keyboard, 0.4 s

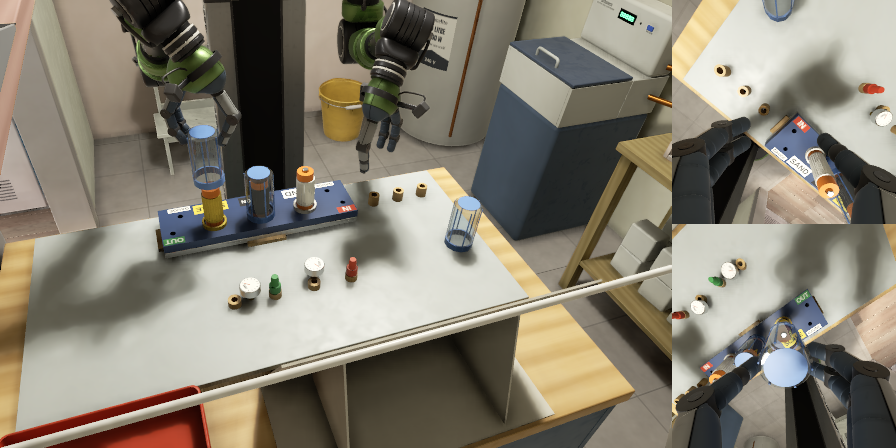R -199 480 761, -1 100 0, -98 -1 18, 47, tips 0 -32 145, 12 33 147, -12 32 147. L 105 553 840, 1 100 -1, -51 0 -86, 72, tips 0 45 146, 12 -44 147, -12 -44 146. Base. Camera 722, 3 66 75, 100 -5 0

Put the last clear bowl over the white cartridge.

R> f55 w1 q9 x15 L> d69 f12 s29 q13 z2
